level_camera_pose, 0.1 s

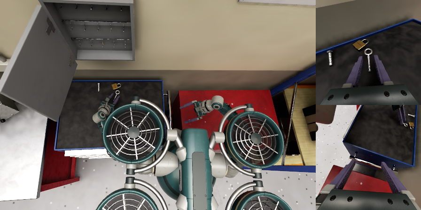R 264 1039 283, -57 82 -8, -27 -9 96, 80. L -168 1164 431, 27 57 78, 95 0 -32, 34. Camera 2138, 10 95 31, 99 -10 0
R566760321443582492473491596080 L458791358527557578595500468034

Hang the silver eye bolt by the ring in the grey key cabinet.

L458791358527557578595500468001
